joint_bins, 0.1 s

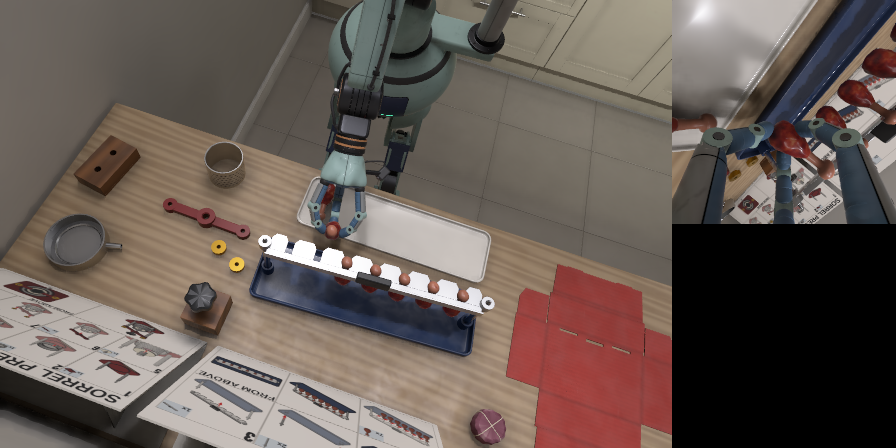R joints 4 23 137 -12 -34 1, 490 -6 76, 72 6 -69, 68 12 72, 28, tips 0 -22 145, 19 11 145, -19 11 145. Torso joints 280. Base. Camera 908 40 910, -46 -5 -89, -27 96 9

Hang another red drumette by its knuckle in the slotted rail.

130 137 129 127 104 123 24 128 128 128 128 128 128 128 128 128 128 128 128 128
